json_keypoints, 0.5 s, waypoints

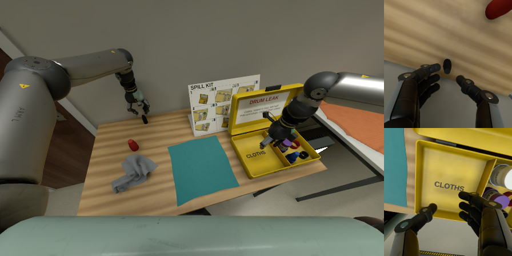R 439 -351 136, 1 1 -100, 50 -87 0, 43, tips 0 -31 145, 23 29 146, 0 30 147, -23 29 146. L 679 307 109, -1 0 -100, -50 87 0, 31, tips 0 25 145, 23 -23 146, 0 -24 147, -23 -23 146. Base. Head 0 52. Camera 131 -1 651, 61 0 -79, 0 -100 0
{"right": {"points": [438.4, -351.7, 255.6, 423.6, -323.8, 135.6, 455.0, -378.4, 135.6], "thumb": [0.0, -31.0, 145.0], "index": [23.0, 29.3, 146.4], "middle": [0.0, 29.7, 146.7], "ring": [-23.0, 29.3, 146.5]}, "left": {"points": [680.1, 307.0, 229.2, 666.6, 329.5, 109.3, 692.1, 284.9, 109.0], "thumb": [0.0, 25.2, 144.6], "index": [23.0, -23.0, 146.3], "middle": [0.0, -23.9, 146.8], "ring": [-23.0, -23.2, 146.4]}, "base": [0.0, 0.0, 0.000], "head": [0.002, 0.906]}

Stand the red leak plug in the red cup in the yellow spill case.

{"right": {"points": [438.4, -351.9, 255.5, 423.7, -324.1, 135.5, 455.0, -378.4, 135.4], "thumb": [0.0, -31.0, 145.1], "index": [23.0, 28.9, 146.6], "middle": [0.0, 30.0, 146.4], "ring": [-23.0, 28.9, 146.7]}, "left": {"points": [681.1, 305.6, 178.7, 667.6, 328.1, 58.9, 693.0, 283.7, 58.6], "thumb": [0.0, 25.3, 144.5], "index": [23.0, -22.9, 146.3], "middle": [0.0, -24.0, 146.7], "ring": [-23.0, -22.9, 146.4]}, "base": [0.0, 0.1, 0.000]}
